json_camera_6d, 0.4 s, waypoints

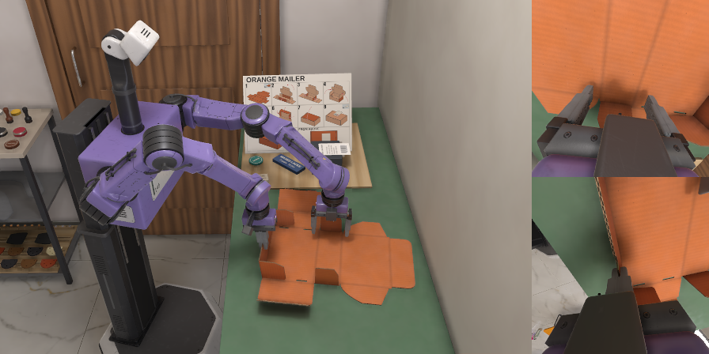R -6 203 1616, 12 80 58, 98 -1 -19, 3. L 205 168 1687, 2 79 61, -99 -7 13, 94. Base. Camera 2000, -3 -80 -60
{"right": {"position": [-0.006, 0.203, 1.616], "rotation": [0.151, -0.597, 0.788, 0.981, -0.007, -0.194], "gripper": 0.003}, "left": {"position": [0.205, 0.168, 1.687], "rotation": [-0.143, 0.606, -0.782, -0.989, -0.070, 0.127], "gripper": 0.094}, "base": [0.000, 0.000, 0.000]}

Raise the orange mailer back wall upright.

{"right": {"position": [-0.006, 0.203, 1.616], "rotation": [0.149, -0.596, 0.789, 0.982, -0.004, -0.189], "gripper": 0.000}, "left": {"position": [0.206, 0.170, 1.690], "rotation": [-0.158, 0.597, -0.787, -0.987, -0.073, 0.142], "gripper": 0.094}, "base": [0.000, 0.000, 0.001]}
